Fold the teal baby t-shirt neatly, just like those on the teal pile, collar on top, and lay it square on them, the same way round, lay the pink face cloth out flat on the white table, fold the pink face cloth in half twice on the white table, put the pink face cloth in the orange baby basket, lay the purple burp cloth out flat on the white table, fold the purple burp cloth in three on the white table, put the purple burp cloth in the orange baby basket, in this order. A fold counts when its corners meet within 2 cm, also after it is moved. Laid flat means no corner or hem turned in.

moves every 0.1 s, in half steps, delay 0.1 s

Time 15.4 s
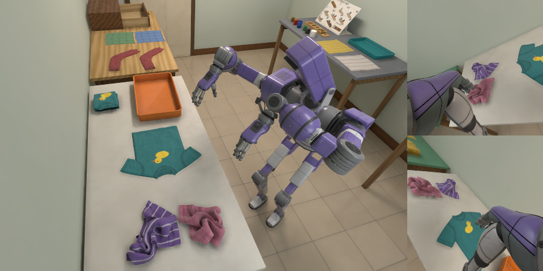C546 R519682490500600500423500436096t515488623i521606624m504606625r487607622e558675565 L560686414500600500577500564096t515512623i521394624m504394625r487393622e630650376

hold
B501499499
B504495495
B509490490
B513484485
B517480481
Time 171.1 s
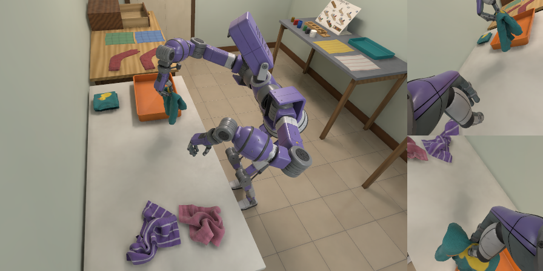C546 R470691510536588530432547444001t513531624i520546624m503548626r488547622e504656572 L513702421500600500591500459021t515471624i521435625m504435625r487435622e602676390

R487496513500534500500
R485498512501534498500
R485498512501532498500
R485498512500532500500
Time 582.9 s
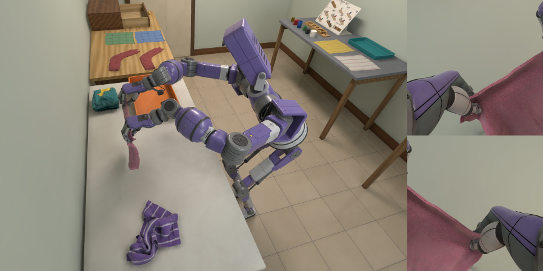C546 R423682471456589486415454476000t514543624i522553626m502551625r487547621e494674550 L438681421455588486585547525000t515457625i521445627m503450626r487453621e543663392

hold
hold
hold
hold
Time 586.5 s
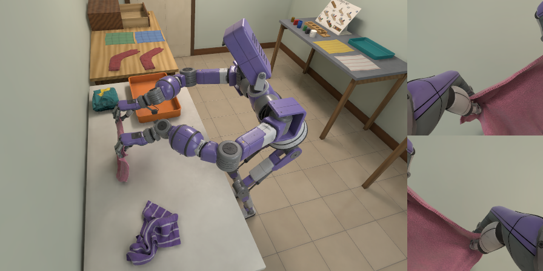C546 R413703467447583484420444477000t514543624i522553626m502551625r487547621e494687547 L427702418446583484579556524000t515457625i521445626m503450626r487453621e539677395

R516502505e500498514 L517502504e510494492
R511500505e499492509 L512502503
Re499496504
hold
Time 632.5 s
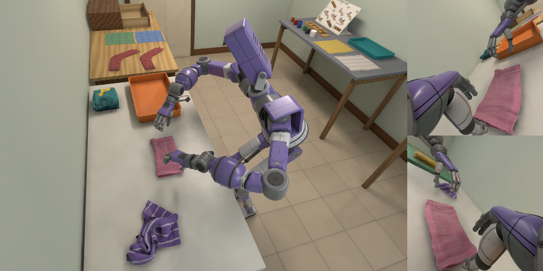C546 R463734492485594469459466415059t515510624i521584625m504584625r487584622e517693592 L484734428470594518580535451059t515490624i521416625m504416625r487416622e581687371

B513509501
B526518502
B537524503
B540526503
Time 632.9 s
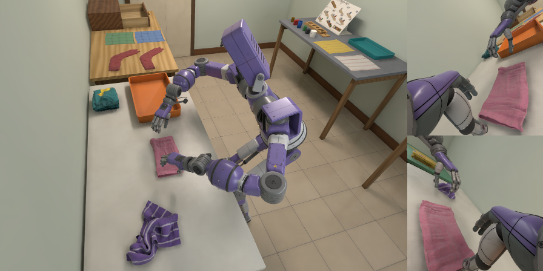C546 R458734486485594469459465415059t515510624i521584625m504584625r487584622e513693587 L479734421470594517580535451059t515490624i521416625m504416625r487416622e578687366

B535523503
B523515502
R505496503
hold
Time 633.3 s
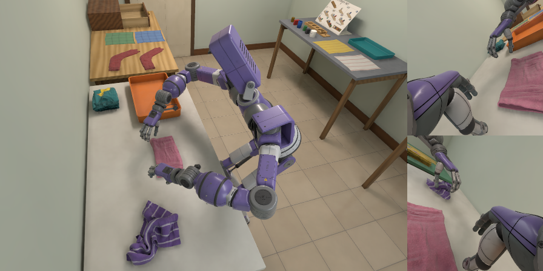C546 R448734472485594469460466415059t515510624i521584625m504584625r487584622e501693573 L469734408470594518581535452059t515490624i521416625m504416625r487416622e568687353

hold
hold
hold
hold
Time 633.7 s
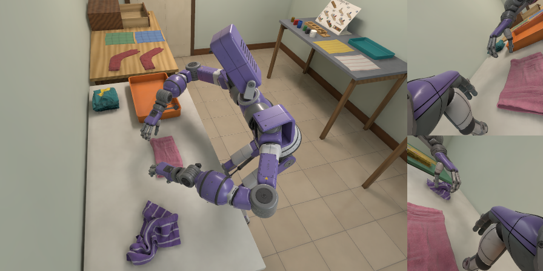C546 R449734473485594469460466415059t515510624i521584625m504584625r487584622e501693574 L470734409470594518580535452059t515490624i521416625m504416625r487416622e568687353

hold
R506502499501496498500t500501500 L499502509498504499500i500501500m500501500
R510504495503492499500 L495504518498508496500
R517506492506488499500 L490506530496512495500t500499500
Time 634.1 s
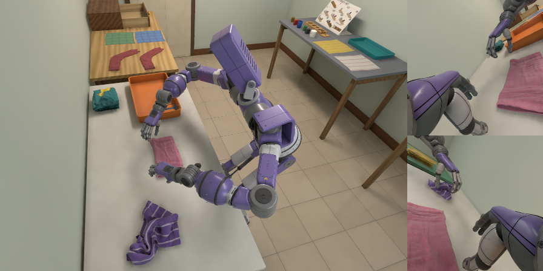C546 R449734473486594469461466414059t515510624i521584625m504584625r487584622e501693573 L470734410471594518580534450059t515490624i521416625m504416625r487416622e567687353

R523508491507484497500 L489508538495516492500
R528510487509480497500 L487510549495522492500
R530512486512476496500 L484512554494524491500
R533512486512474496500 L483512558491526492500
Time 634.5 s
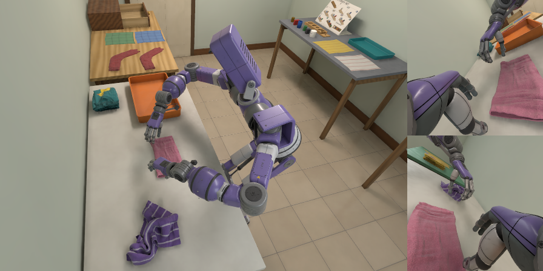C546 R455736471491596473472472408058t515510624i521584625m504584625r487584622e500694572 L467736419478596518574528439058t515490624i521417625m504417625r487416622e559688356

R533512486511476498500 L483512558491524492500
R534512484511476498500 L485512560491524492500e439500532
R534512484511476498500 L486512558493524493500e439498535
R533512486511476498500 L485512557493526493500
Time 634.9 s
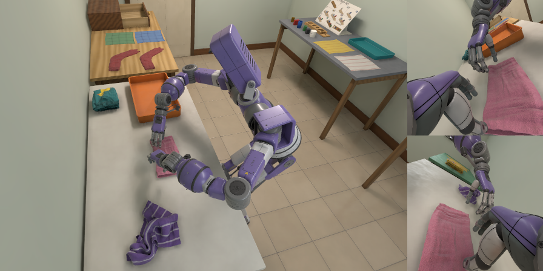C546 R462739468497598481488480403058t515510624i521584625m504584625r487584622e497694568 L464739431487598515564519425058t515490624i521417625m504417625r487416622e546689362

R535512487513476499500 L483512558490526493500
R536512485512476500500 L485512560490524493500
R536512485512474500500 L485512560490524493500
R534514484512474500500 L485512560489524495500
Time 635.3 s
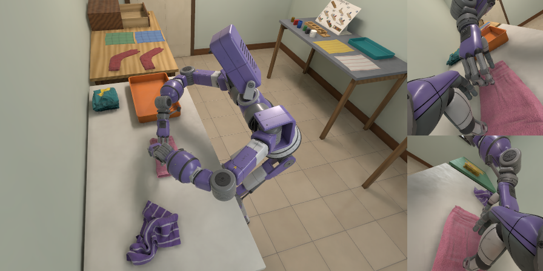C546 R469741466500599489505489401058t515510624i521584625m504584625r487584622e494695563 L461742443495599510550511414058t515490624i521417625m504417625r487416622e534690371

R533514486512476500500 L485512560489524495500
R532512487511478502500 L487510553491522496500
R528508487511482502500e486494477 L489508546492520497500e461492549
R521506490506486502500e489492481 L492506535494516498500e472492539
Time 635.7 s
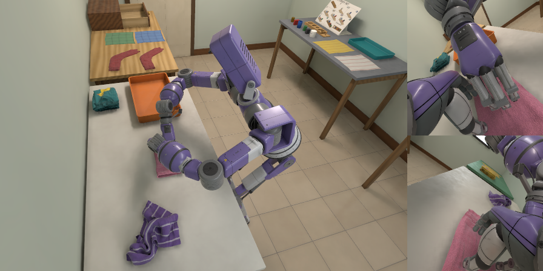C546 R476744463500600497522497403058t515510624i521584625m504584625r487584622e491696558 L459744454499600503535503406058t515490624i521417625m504417625r487416622e523691382

R514506493504490501500 L494506524496510499500
R508504498 L497504512497504501500
hold
hold
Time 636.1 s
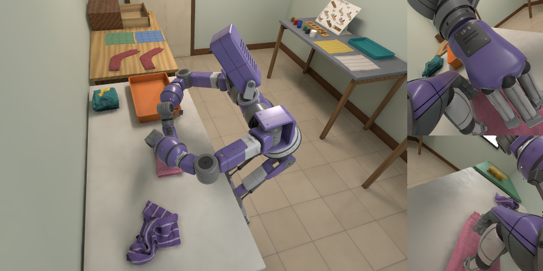C546 R479745462500600500528500404058t515510624i521584625m504584625r487584622e489695555 L458745458500600500529500404058t515490624i521417625m504417625r487416622e519690388

hold
R500504500 L500504500
R500508500 L500508500
R500512500 L502514501
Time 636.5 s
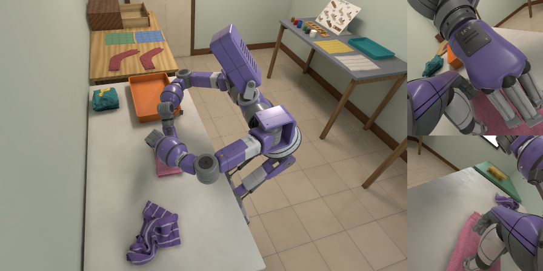C546 R479745462500600500528500404058t515510624i521584625m504584625r487584622e489695555 L458745458500600500529500404058t515490624i521417625m504417625r487416622e519690388

R503516499500498500500 L502516501
R503520499 L502520501
R503522499 L502522501500502500500
R502520501 L502522501
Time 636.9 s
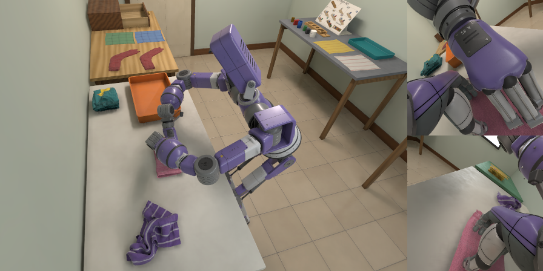C546 R479749462500600500529500404058t515510624i521584625m504584625r487584622e489697555 L458749458500600500529500404058t515490624i521417625m504417625r487416622e519692389

R502518501 L502518501
R502514501 L500514500
R500510500 L500510500
R500506500
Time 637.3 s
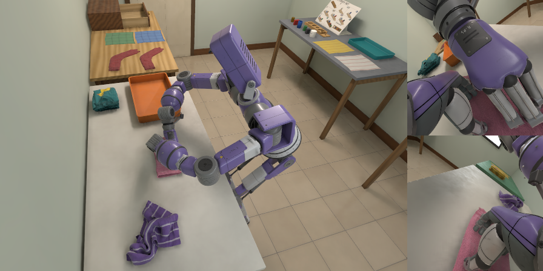C546 R479752462500600500529500404058t515510624i521584625m504584625r487584622e490699555 L458752459500600500528500404058t515490624i521417625m504417625r487416622e519694389

hold
L501502498501500498500r501500500
hold
hold
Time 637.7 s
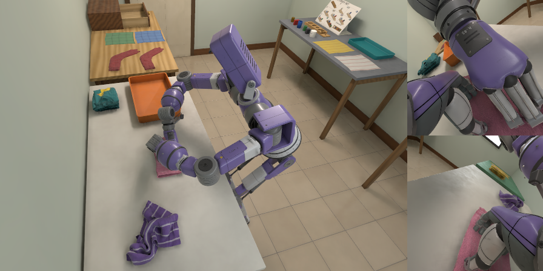C546 R479753462500600500529500404058t515510624i521584625m504584625r487584622e490699555 L458753458500600501528501404058t515490624i521417625m504417625r487416621e520694389

Ri500500501m500500501
R500502500 L500504500i499500500
Ri499499501 L500506500
R500504500 Lt500501500
hold
R500504500t501500501
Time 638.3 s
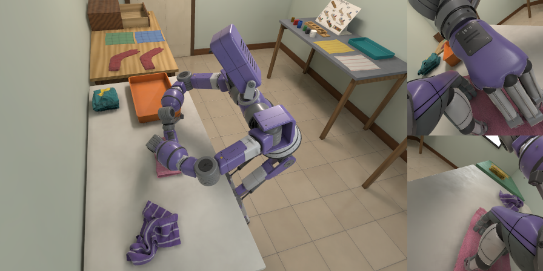C546 R480753462500600500529500404058t515510624i521583626m504583626r487584622e490699555 L458753458500600501528501404058t515490624i521417625m504417625r488416621e520695389

R500504500i500500499 L500506500r499500500
Li500499500
Rt501500500m500500499
Lm501499501r500499501
hold
Li501499500
Ri501500500
Rt501501500i501497500m500498501r500497500 Lt500497500i500502500m500503500r500503500
R500504500t500504499i500495500m500496500r500495500 Lt500495500i500505500m500505500r500505500
Ri500495500m500495500 Lm500505500
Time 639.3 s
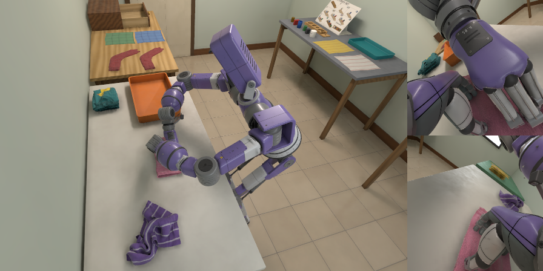C546 R480753462500600500529500404058t515510625i521583625m504583625r487584622e490699555 L458753458500600501528501404058t515490624i521417625m504417626r487417622e520695390

R499506502t500504500i500495500m500495500r500495500 L500506500t500495500i500505500m500505500r500505500
Rt500505500i500495500m500495500r500495500 Lt500495500i500505500m500506500r500506499
R499504502i500495500r500495500 L501506498i500505500r500506499
Rt500505500i500495500m500495500r500494500 Lt500496500i500505500m500506500r500506500
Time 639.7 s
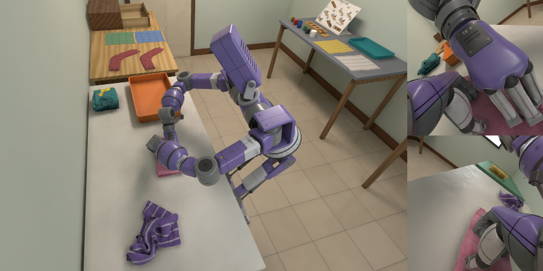C546 R480753462500600499529499404050t515513624i521578625m504578625r487577622e490699555 L458753459500600501528501404049t515486624i521422626m504422626r487424622e520695390

Rt500505500i500495500r500494500 Lt500496500i500505500m500506500r500505500
Ri500495500m500496500r500494500 Lt500495500i500505500m500506500r500505500
Rt500505500i500495500m500496500r500494500 Li500506500m500506500r500505500
Rt500505500i500495500m500496500r500494500 Lt500495500i500506500m500506500r500505500
